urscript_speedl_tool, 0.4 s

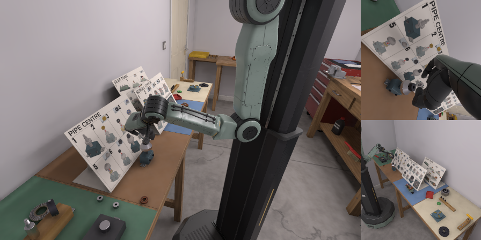R -151 481 699, 18 86 48, -93 -1 37, 19, tips 22 30 129, 23 83 130, 8 53 90, -13 48 80. Base. Camera 654, 2 49 87, 100 -3 0

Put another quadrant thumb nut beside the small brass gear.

speedl(in_tool([0.261, -0.010, -0.079, -0.15, 0.01, -0.21]), a=5)
rq_move(213)
set_thumb([0.000, 0.000, 0.000])
set_index([0.000, 0.000, 0.000])
set_middle([0.000, 0.000, 0.000])
set_ring([0.000, 0.000, 0.000])
set_base([0.000, 0.000, 0.000])
